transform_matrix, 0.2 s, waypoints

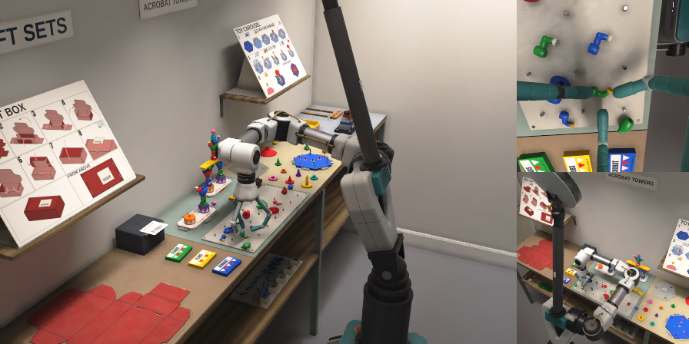R 475 109 6, 0 3 -100, -80 60 2, 29, tips 0 -21 168, 18 10 167, -18 10 167. Camera -229 1682 1002, 35 -84 -40, -92 -39 0
matrix: -0.605 -0.796 -0.004 0.475 -0.796 0.604 0.034 0.109 -0.025 0.024 -0.999 0.006; gripper: 0.029; thumb: 0.000 -0.021 0.168; index: 0.018 0.010 0.167; middle: -0.018 0.010 0.167

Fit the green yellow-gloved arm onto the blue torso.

matrix: -0.683 -0.730 -0.009 0.477 -0.730 0.683 0.005 0.107 0.003 0.010 -1.000 -0.012; gripper: 0.028; index: 0.017 0.010 0.167
